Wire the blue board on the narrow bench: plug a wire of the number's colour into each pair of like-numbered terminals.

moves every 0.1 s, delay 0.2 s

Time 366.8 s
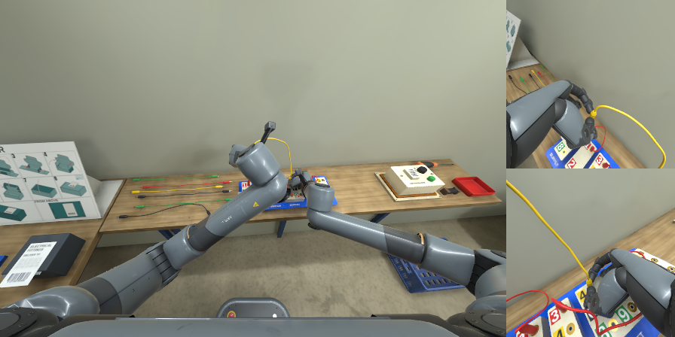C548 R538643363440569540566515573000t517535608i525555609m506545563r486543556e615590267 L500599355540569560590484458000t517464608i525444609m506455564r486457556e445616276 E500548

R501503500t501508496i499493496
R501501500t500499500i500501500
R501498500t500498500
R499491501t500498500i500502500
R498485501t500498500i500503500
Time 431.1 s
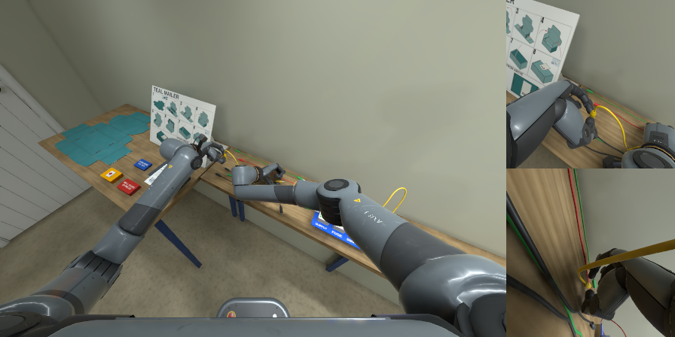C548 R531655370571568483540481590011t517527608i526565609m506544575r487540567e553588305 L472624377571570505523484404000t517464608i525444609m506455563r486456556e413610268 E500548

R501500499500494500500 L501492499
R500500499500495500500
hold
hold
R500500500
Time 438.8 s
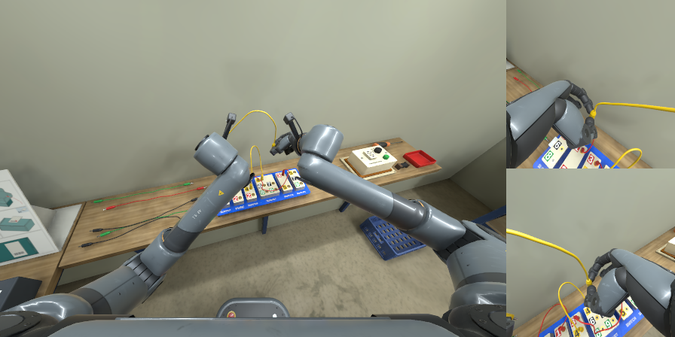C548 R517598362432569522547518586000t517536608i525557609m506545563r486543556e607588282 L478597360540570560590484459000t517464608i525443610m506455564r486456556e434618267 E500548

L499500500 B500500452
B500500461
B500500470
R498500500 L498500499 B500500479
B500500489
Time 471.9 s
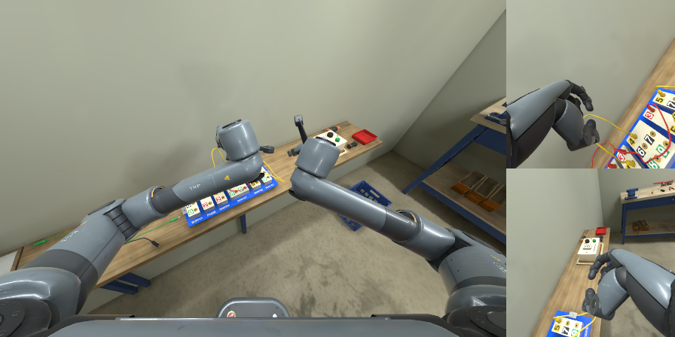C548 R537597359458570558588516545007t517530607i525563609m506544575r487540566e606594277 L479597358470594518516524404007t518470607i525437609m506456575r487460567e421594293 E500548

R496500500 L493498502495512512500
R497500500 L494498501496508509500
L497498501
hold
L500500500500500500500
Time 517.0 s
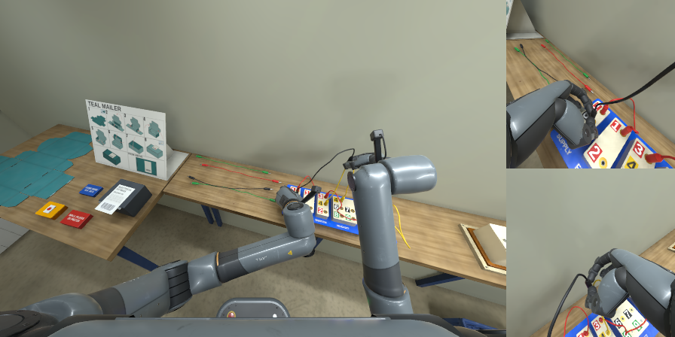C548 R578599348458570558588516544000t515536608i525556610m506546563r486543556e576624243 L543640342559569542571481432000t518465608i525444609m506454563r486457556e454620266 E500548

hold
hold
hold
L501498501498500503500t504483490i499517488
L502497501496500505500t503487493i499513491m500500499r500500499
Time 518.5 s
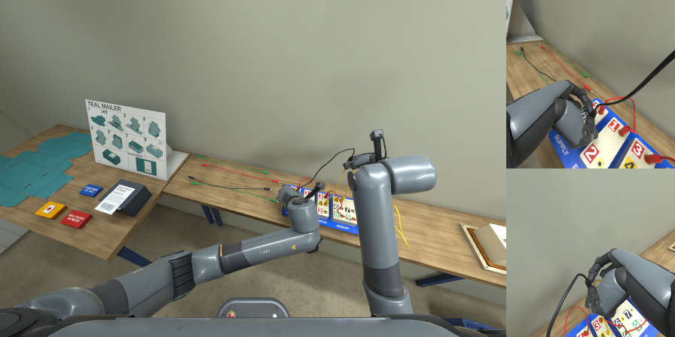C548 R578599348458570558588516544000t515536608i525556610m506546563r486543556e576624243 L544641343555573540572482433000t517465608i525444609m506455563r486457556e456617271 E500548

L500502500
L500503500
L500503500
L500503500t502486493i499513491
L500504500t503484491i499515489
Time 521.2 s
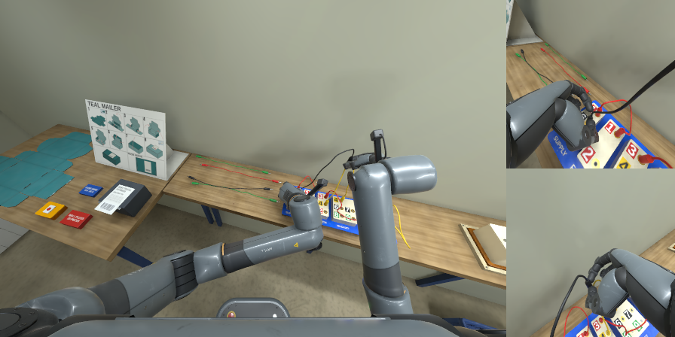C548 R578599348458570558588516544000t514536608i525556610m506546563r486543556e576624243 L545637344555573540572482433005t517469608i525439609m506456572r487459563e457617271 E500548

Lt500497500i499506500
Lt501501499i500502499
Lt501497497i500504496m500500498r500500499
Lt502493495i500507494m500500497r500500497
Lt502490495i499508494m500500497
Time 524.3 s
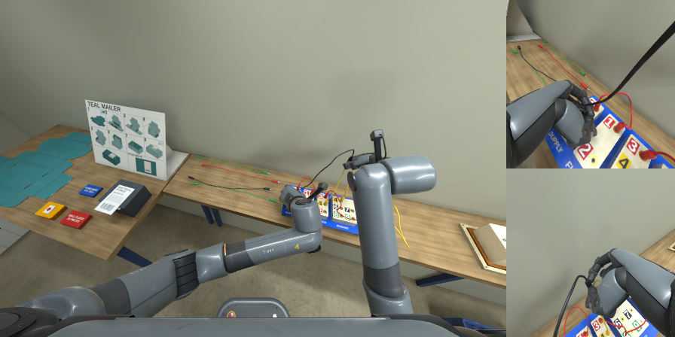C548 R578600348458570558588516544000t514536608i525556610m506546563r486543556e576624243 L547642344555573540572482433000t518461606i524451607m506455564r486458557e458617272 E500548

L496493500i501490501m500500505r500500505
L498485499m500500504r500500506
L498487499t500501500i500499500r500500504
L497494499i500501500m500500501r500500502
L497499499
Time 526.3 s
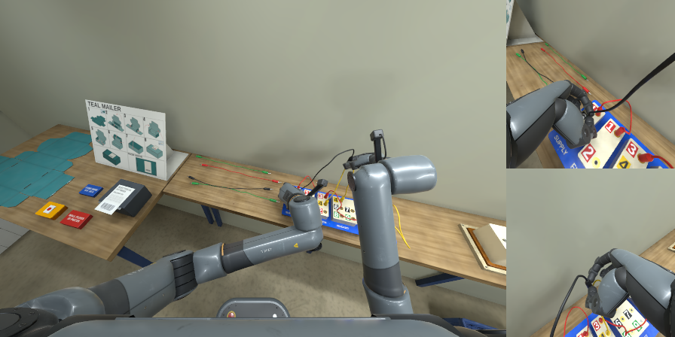C548 R578599348458570558588516544000t514536608i525556610m506546563r486543556e576624243 L545637343555573540572482433000t516463607i524449608m506456572r487460564e457617271 E500548

L499503501m500500497r500500497
L499504501m500500497r500500497
L499506501
L498508501m500500497r500499498
L498510501
L498512502
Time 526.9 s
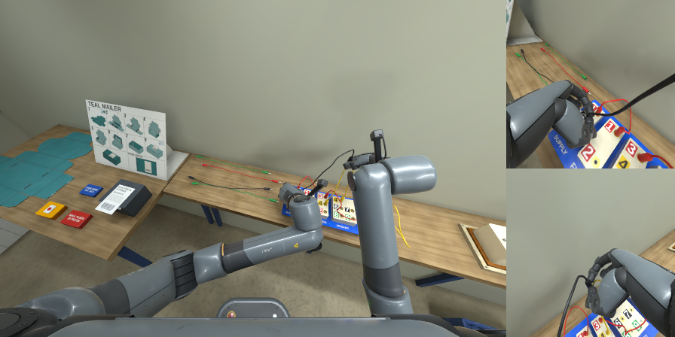C548 R578599349458570558588516544000t514536608i525556610m506546563r486543556e576624243 L545637344556573540572482433000t516463607i524450607m506456567r487460559e457617272 E500548

Lm500499498r500499499
L498511501
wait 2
L499512501
L500514502
L500516502
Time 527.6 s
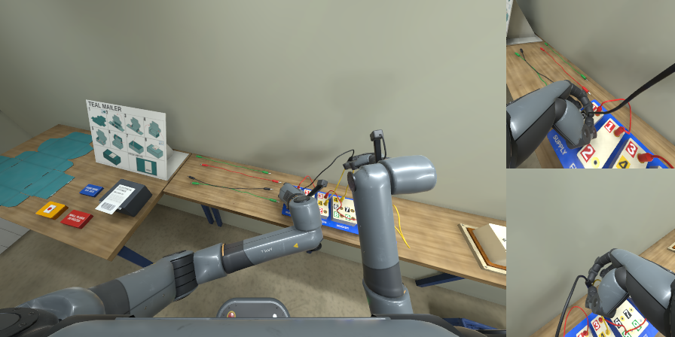C548 R578599349458570558588516544000t514536608i525556610m506546563r486543556e576624243 L546638344556573540572482433000t516463607i524451605m506455563r487458557e457617272 E500548

L500518502
hold
L498515501
hold
Lt501491497i500506497r500499499
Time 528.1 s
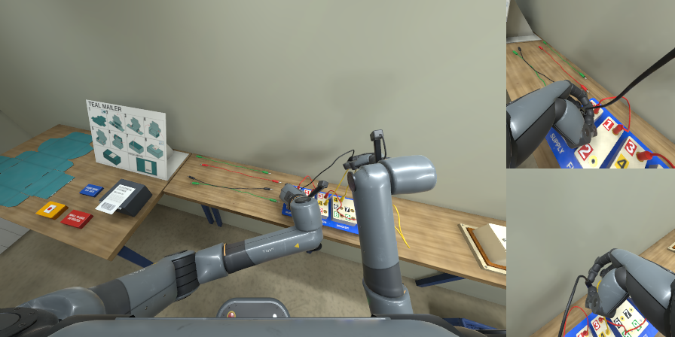C548 R578600349458570558588516544000t514536608i525556610m506546563r486543556e576624243 L547640344556573540571482432000t518460605i524453605m506455563r487458557e458617272 E500548

hold
R498499500
Lt501494497i500502497m500501502r500501502
L495502500t501502500i501494500m500500506r500501505
R499500499 L495501500t500508501i501488501m500501510r500503507
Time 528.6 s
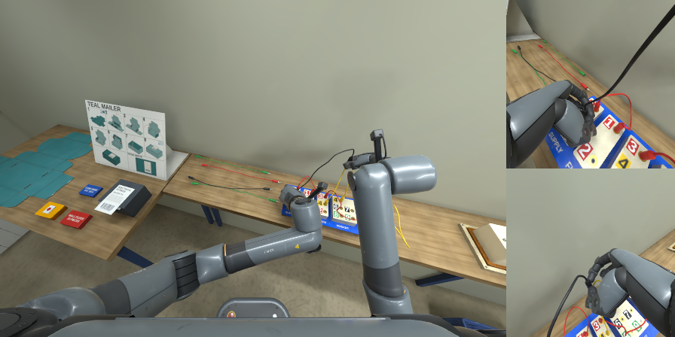C548 R578599349458570558588516544000t514536608i525556610m506546563r486543556e576624243 L547642344555573540572482433000t517460606i524452608m506455563r486457556e458617271 E500548

L495499499t499510502i501487502m500500509
L494492498t499509501i501489501r500500503e495500502
L495484497t500504500i500496500m500500502r500500505e495499503
L497487498t500501500r500500504
L500495499t500499500i500501500
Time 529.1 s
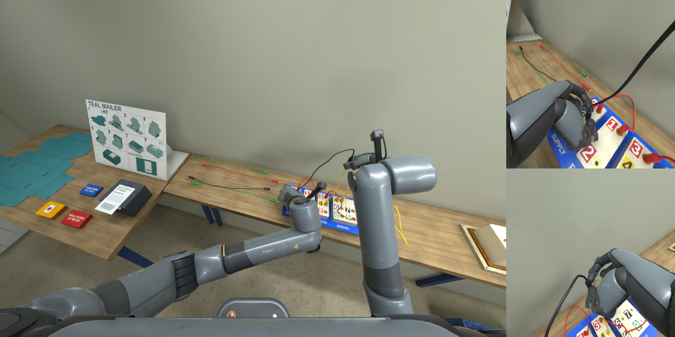C548 R578599348458570558588516544000t514536608i525556610m506546563r486543556e576624243 L545641344555573540572482433005t517469608i525438609m506456574r487460563e457617271 E500548

Li500501500
Lt500497500i500502500
Lt500496500i499505500
Lt500496500
L499501500i499505500
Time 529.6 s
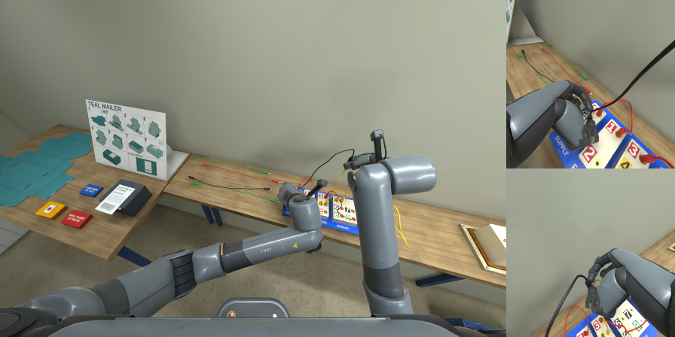C548 R578600348458570558588516544000t514536608i525556610m506546563r486543556e576624243 L545637343555573540572482433005t517469608i525438609m506456575r487460567e456617272 E500548

Lt500497500i499505500
Lt500497500i499505500
Lt500501500i500501500
Lt501497498i500503498m500500499r500500499
Lt502493496i500507495m500500497r500500497
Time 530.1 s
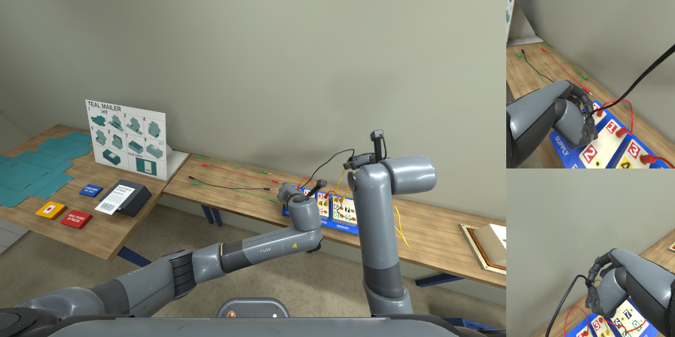C548 R578600348458570558588516544000t514536608i525556610m506546563r486543556e576624243 L544638343555573540572482433000t517465608i525445610m506456575r487460567e456617272 E500548

Lt502491495i500508494
Lt502492496m500500497r500500497
Lt502490496i499510494m500500497r500500497
Lm500500497r500500497
L500501500m500500497r500500497
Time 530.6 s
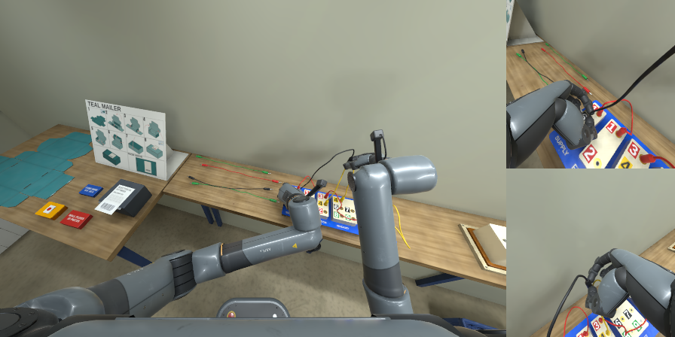C548 R578600348458570558588516544000t514536608i525556610m506546563r486543556e576624243 L544638343555573540572482433000t516465607i525445609m506456572r487460564e456617272 E500548

L500502500
L500504500t503490495i499511493m500500497r500500497
L500506500m500500497
L499508500m500500497r500499498
L498509500t502490496m500499498
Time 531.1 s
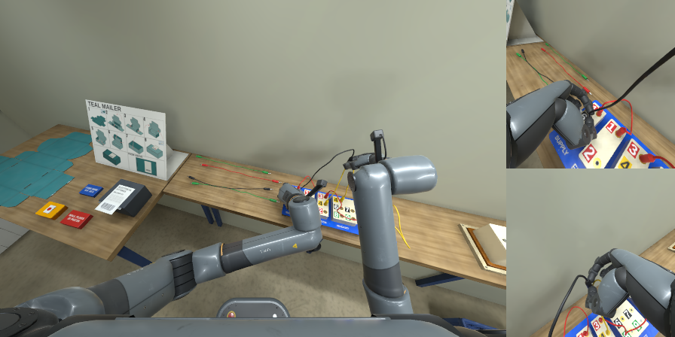C548 R578600348458570558588516544000t514536608i525556610m506546563r486543556e576624243 L545638343556573540572482433000t516464607i525446609m506456567r487460560e456617272 E500548

R499500501 L497509501
Lm500499499r500499499
hold
hold
L499511501
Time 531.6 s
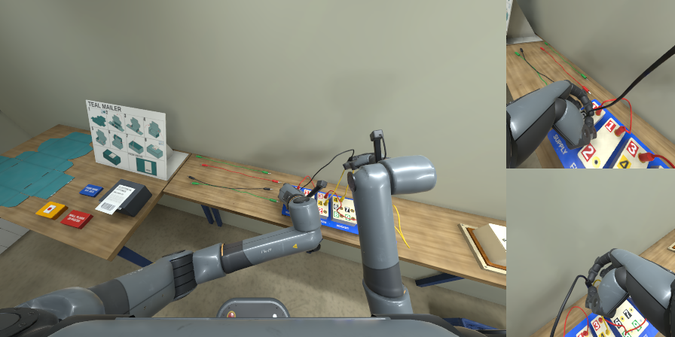C548 R578600349458570558588516544000t514536608i525556610m506546563r486543556e576624243 L545638344556573540572482433000t516464606i524448608m506455564r487459558e457617272 E500548

L500514501
L500516501
L499519501
L499519501
hold
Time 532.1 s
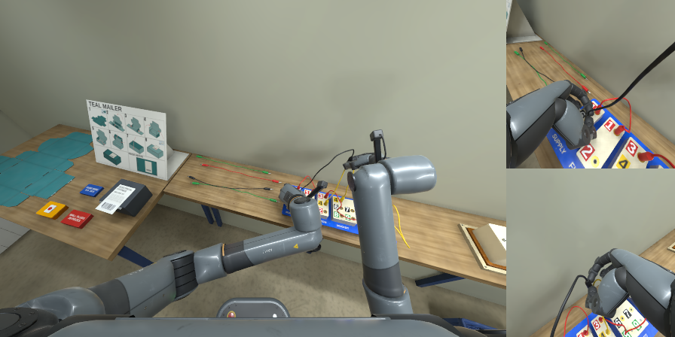C548 R578599349458570558588516544000t514536608i525556610m506546563r486543556e576624244 L546639344556572540572482432000t516464606i524448606m506455564r487458557e457617272 E500548

hold
L498519502
hold
L499520502
L499521502
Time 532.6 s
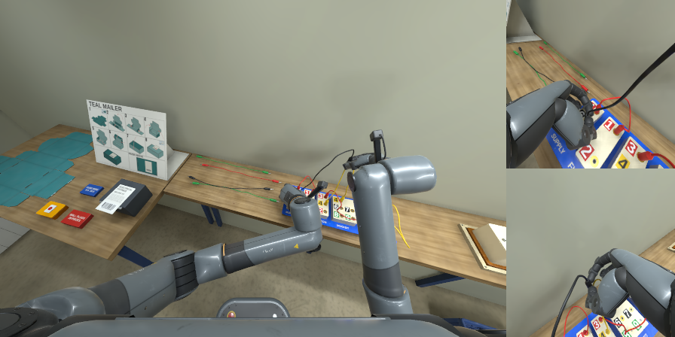C548 R578599349458570558588516544000t514536608i525556610m506546563r486543556e576624244 L547639345556572540571482432000t516464605i524449605m506455564r487458557e458617272 E500548

L498520502
hold
hold
hold
hold
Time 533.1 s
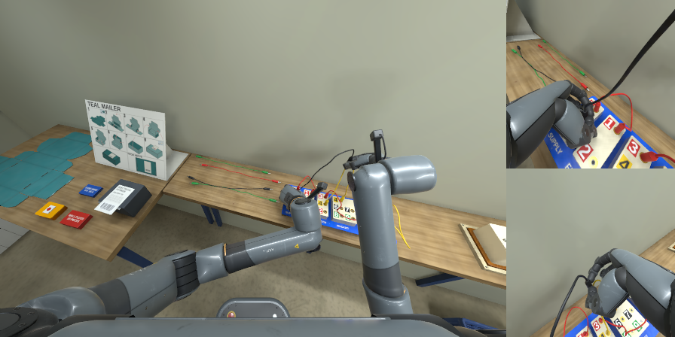C548 R578600348458570558588516544000t514536608i525556610m506546563r486543556e575624243 L546642344555574540572482433000t517462606i524451606m506455564r487458557e458617271 E500548

L496506499t501491497r500499500
L496504499t501495498i500502498m500501502r500500501
L496502499t500502500i500495501m500500506r500501504
L496499500t500507501i501489502m500502508r500502508
L496492500501499498500t499508501i501488502m500500506r500501506
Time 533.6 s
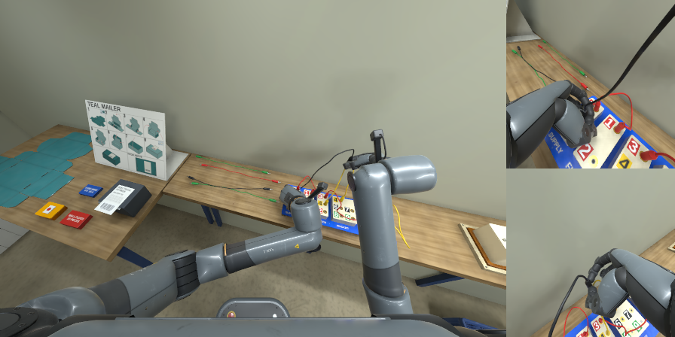C548 R578600348458570558588516544000t514536608i525556610m506546563r486543556e576624243 L547642344555574539572483433000t518461606i524450607m506455565r487458557e458617271 E500548

L497485499502500496500t499507501i501491501m500500505r500500504e494500502
L496487498502500496500i500497501m500500504r500500504
L495495496502500497500t500501500r500500503
L496500497501500498500t500499500i500501500
hold
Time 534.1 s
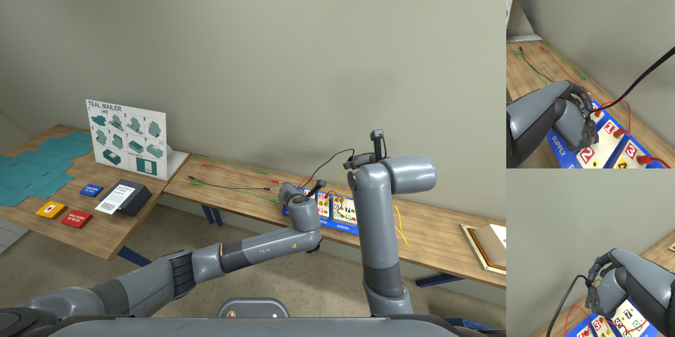C548 R578599348458570558588516544000t514536608i525556610m506546563r486543556e576624243 L545637344558571541571481433007t517470607i525437609m506456574r487460566e456617271 E500548

hold
Lt500498500i500503500
Lt500496500i499505500
Li499505500
Lt500497500i499505500
Lt500497500i499505500
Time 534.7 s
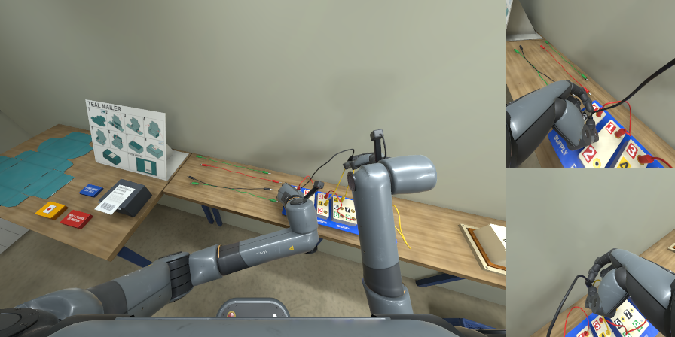C548 R578599348458570558588516544000t514536608i525556610m506546563r486543556e576624243 L544637343559570542571480433002t517468608i525441609m506456575r487460567e454618270 E500548

Lt500497500i499505500
Lt501500500i500502499
Lt501496497i499504496m500500498r500500498
Lt502493495i500507494m500500497r500500497
Lt502491495i500509494m500500497
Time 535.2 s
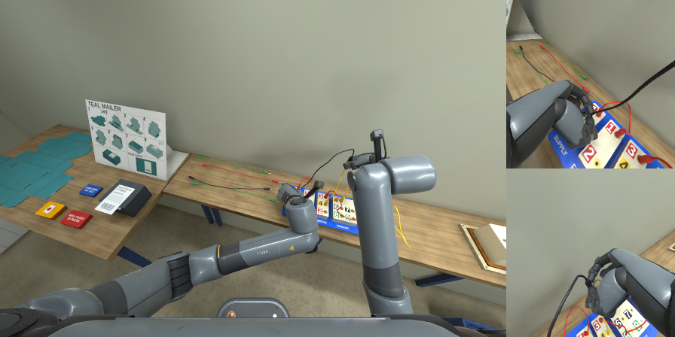C548 R578599348458570558588516544000t514536608i525556610m506546563r486543556e576624243 L544637343559569542571480432000t517465608i525446610m506456575r487460567e454618271 E500548

Lt502490496i499510495m500500497r500500497
Lm500500497r500500497
L499501500t503489495i499510494m500500497r500500497
L499503500t503489495i499510494m500500497r500500497
L498504500m500500497r500500497
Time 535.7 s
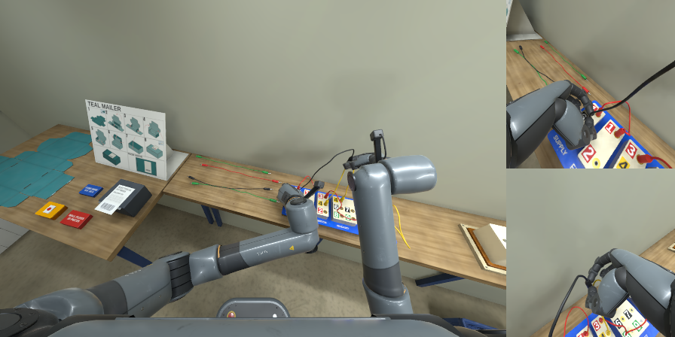C548 R578600348458570558588516544000t514536608i525556610m506546563r486543556e576624243 L545637343559569542571480432000t516464607i524448609m506456570r487460562e454618271 E500548

L498506500m500500497
L498508500t503489495m500500497r500499498
L498510500
L498511500
L498511500m500499498r500499499
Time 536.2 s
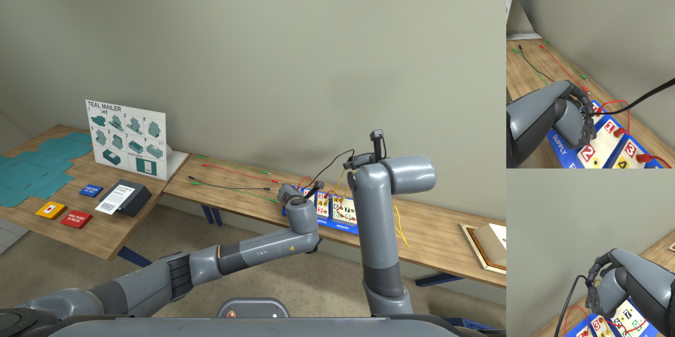C548 R578600349458570558588516544000t514536608i525556610m506546563r486543556e576624243 L545637344559569542571480432000t516464607i524449608m506456566r487459558e455618271 E500548

L498511500
hold
hold
hold
L498513501
L499515501
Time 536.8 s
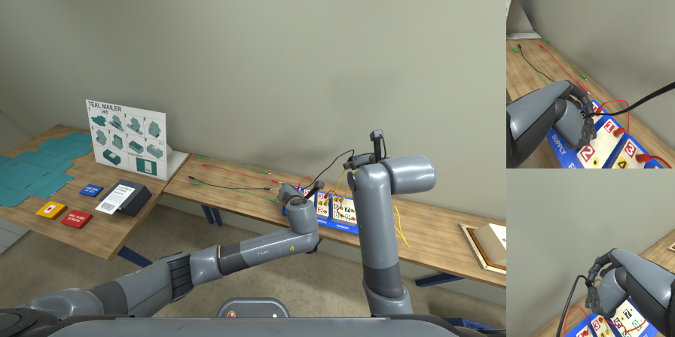C548 R578600349458570558588516544000t514536608i525556610m506546563r486543556e576624243 L545638344559569542571480432000t516464607i524450607m506455563r487458557e455618271 E500548

L499516502
L499518502
L498518501
hold
hold
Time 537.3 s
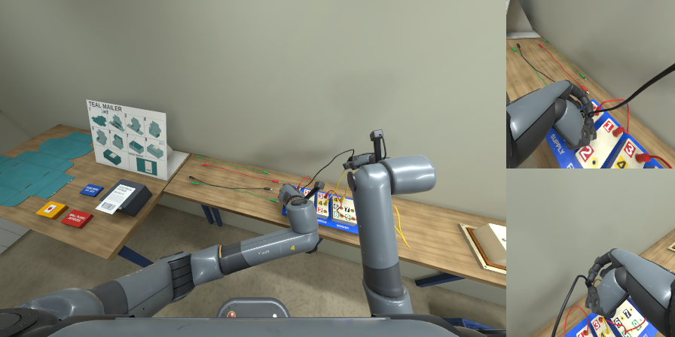C548 R578599349458570558588516544000t514536608i525556610m506546563r486543556e576624244 L546639345560568542571480432000t516465606i524450606m506455563r487458557e455618271 E500548

L499518502
L499519502
L499520503
L499521503
hold
hold
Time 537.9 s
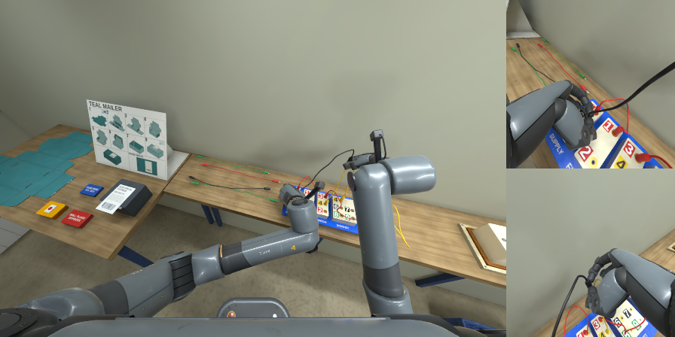C548 R578599349458570558588516544000t514536608i525556610m506546563r486543556e576624244 L547639345560568542571480432000t516465606i524451605m506455563r487458557e456618272 E500548

hold
hold
L499508500
L499500500
L500500501t502492497i500502499m500500503r500500502
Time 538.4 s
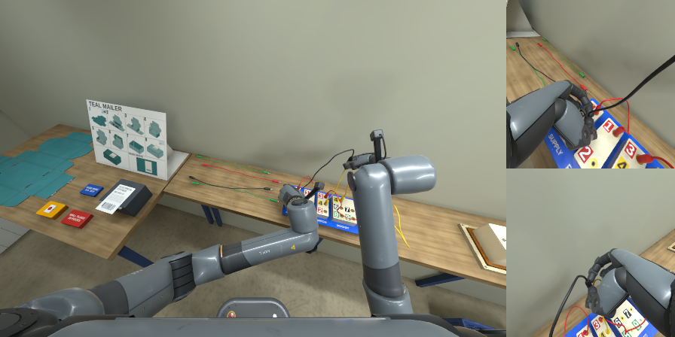C548 R578599349458570558588516544000t514536608i525556610m506546563r486543556e576624244 L546640345559569542571480432000t516465606i524450605m506455563r487458557e456618271 E500548

Lt502500499i501494501m500502507r500501505
L499501500t502505501i501488502m500500508r500500507
Lt501507501i501488502m500500506r500501506
Lt500506501m500500506r500501505
Lt500503500
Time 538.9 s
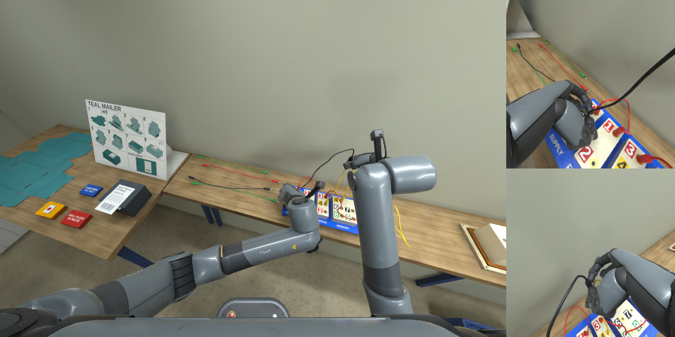C548 R578599348458570558588516544000t514536608i525556610m506546563r486543556e576624243 L546639344559570541571480433001t517467607i525442608m506456570r487458563e456618271 E500548

L500500500
Li500501500
Li500501500
L499500500t500499500
L494498496
L488493492e487503498
L485482489e485503498
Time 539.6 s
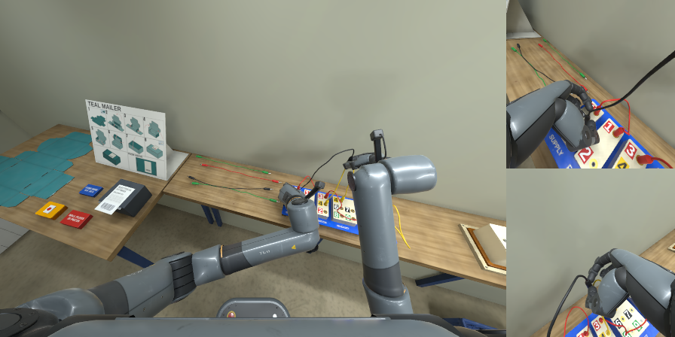C548 R578599348458570558588516544000t514536608i525556610m506546563r486543556e576624243 L546639344559570542571480432007t517471607i525437609m506457575r487459566e456618270 E500548

R500499498 L483471488e487502498
R503499493 L486460490e493500500
R507499487 L489454493e500498504
R508499485 L492462495
R508498486501500500500e486504492 L493474498
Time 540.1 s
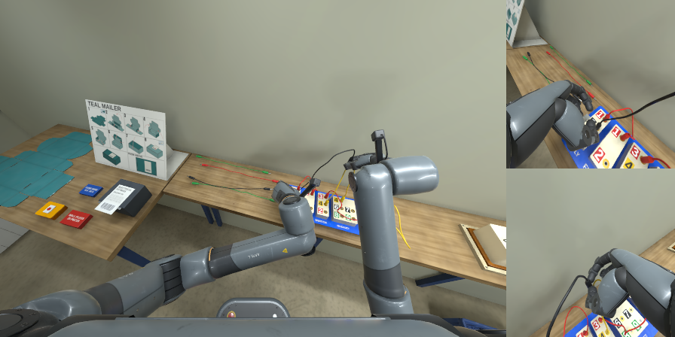C548 R579599347458570558588516544000t514536608i525556610m506546563r486543556e576624242 L538628339559569541571480432006t517470607i525437609m506457575r487459567e450619269 E500548

R507497487e445508508 L493481500500499500500
R505499489e422505520 L492482500
R501502493499500500500t504514492i499487491m500499500e435498521 L491482500500499500500
R499502496t505516490i499485489e465497513 L494487500
Rt505518489i499483488e487498505
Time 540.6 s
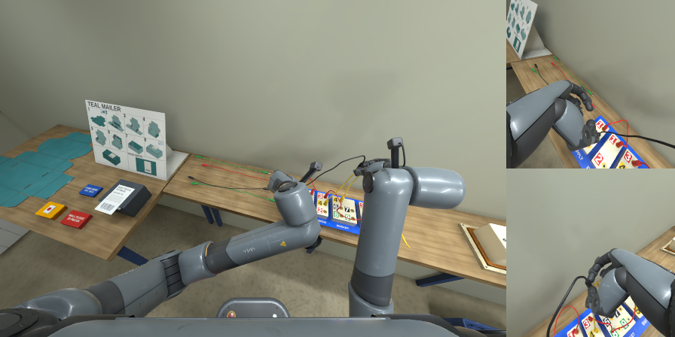C548 R583598340458569559588516544000t514536608i525556610m506546563r486543556e557626242 L534613338558570542572480433006t517470607i525437609m506457575r487459567e451618271 E500548

Rt504514492i499487491m500500499
Rt503512494i499489493
L499500500
hold
L499500500
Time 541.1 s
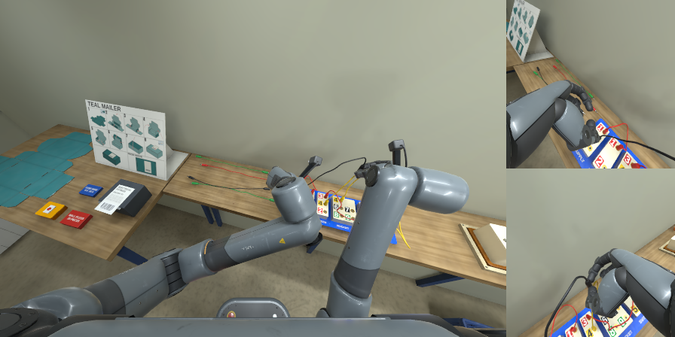C548 R583599339458569559588516544000t514536608i525556610m506545563r486543556e548625245 L532609338558570542572480433006t517470607i525437609m506457575r487459567e451617272 E500548

R500501500 L499500500
hold
hold
L500502500501499499500
L501503499
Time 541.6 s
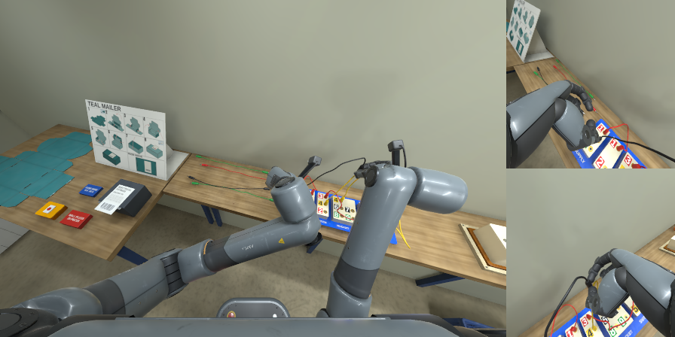C548 R583599339458569559588516544000t514536608i525556610m506545562r486543556e548625245 L532609338558570542572480433006t517470607i525437609m506457575r487459567e451617272 E500548

hold
hold
hold
hold
hold
hold
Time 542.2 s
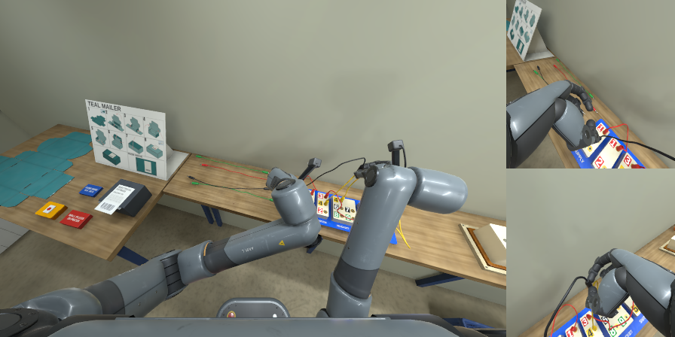C548 R583599339458569559588516544000t514536608i525556610m506545562r486543556e548625245 L532610338558569543572480434006t517470607i525437609m506457575r487459567e451618271 E500548

hold
R501500500 L501500500
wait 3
L481489505501497500500
L466479509501495500500
L473484507500496500500
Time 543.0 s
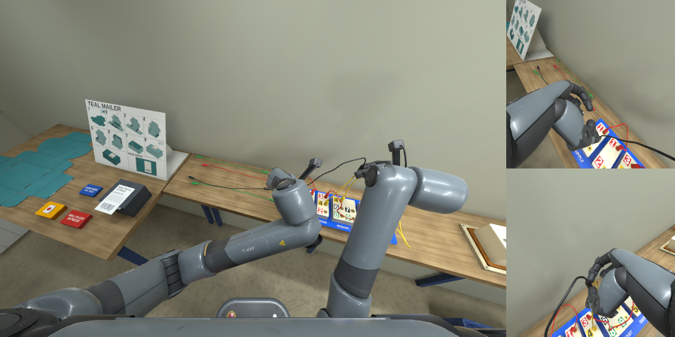C548 R583599339458569559588516544000t514536608i525556610m506545562r486543556e548625245 L532609338558569544573480434006t517470607i525437609m506457575r487459567e451617271 E500548

L490494502500498501500
hold
L502500500
hold
hold
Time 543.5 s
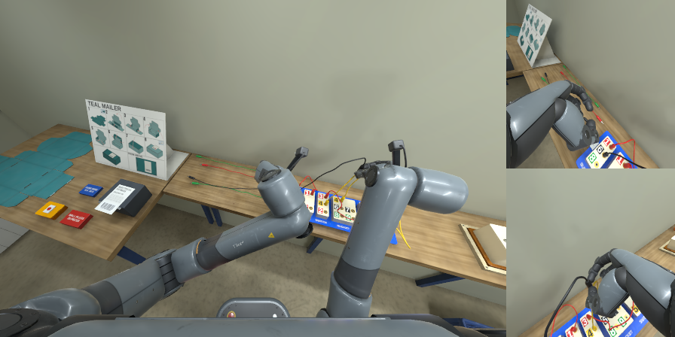C548 R583599339458569559588516544000t514536608i525556610m506545562r486543556e548625245 L523604340555569547576481438006t517470607i525437609m506457575r487459567e448618272 E500548

R499508497
R501517494
R503526491e499500468
R503531490e511500457
R503534489t505513494i499487492m500500501e518498451
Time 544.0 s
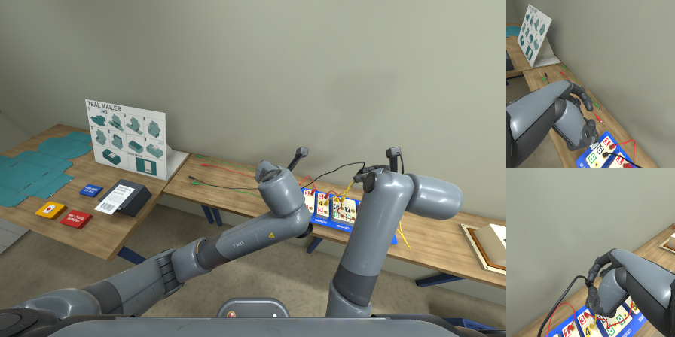C548 R584603338458569559588516544000t514536608i525556610m506545562r486543556e547625241 L523604340555569547576481438006t517470607i525437609m506457575r487459567e449618271 E500548

R503535489e519495453
R503536490500500499500e520492455
R502535491e521489460
R501535493e522488466
R500534496e522489474
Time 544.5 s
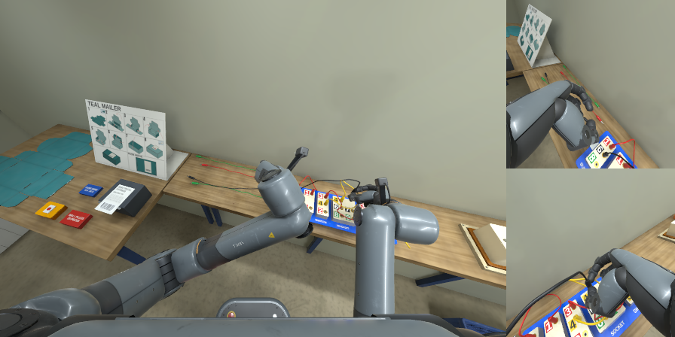C548 R585622332459570559589515544000t515536608i525556610m506545563r486543556e555623217 L523604340555569547576481438006t517470607i525437609m506457575r487459567e448618272 E500548

R499530499e520492482
R499522501e516494490
R500512501e509497495
R500504500500499500500
hold
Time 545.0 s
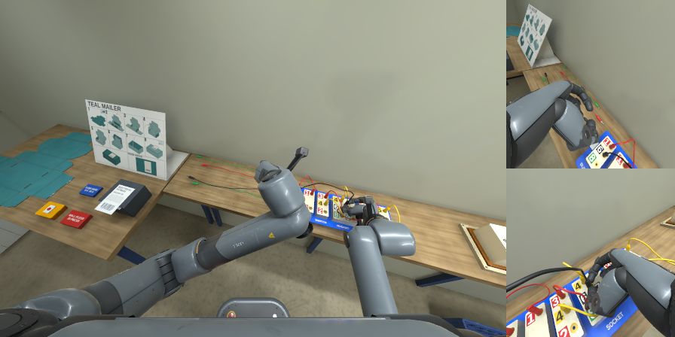C548 R585637331459570559589515544000t515536608i525556610m506545563r486543556e566619205 L523604340555569547576482438006t517470607i525437609m506457575r487459567e448618272 E500548

R500499500500500500500
hold
hold
R501501500e504499499
R502501500e509498498
R503502499e511497497
